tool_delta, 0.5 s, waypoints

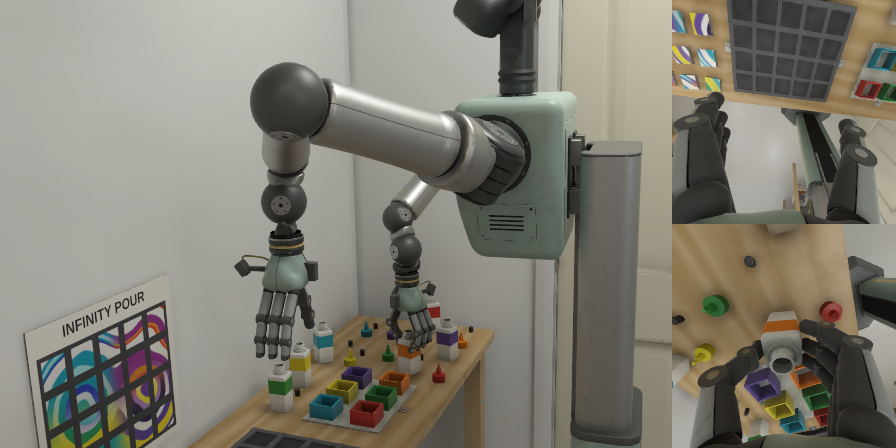R 152 669 1765, 1 100 -1, 71 -1 -70, 37, tips 0 -29 145, 23 26 146, 0 26 146, -23 25 146. L -95 450 1245, 0 100 0, 37 0 93, 126, tips 0 76 145, 23 -74 147, 0 -74 147, -23 -74 147. Base. Camera 1575, -1 20 98, 100 4 0

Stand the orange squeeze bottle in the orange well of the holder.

R420531447500500468485t500511497i500494498m500494499r500496499 L500500500500500500500 B500500500
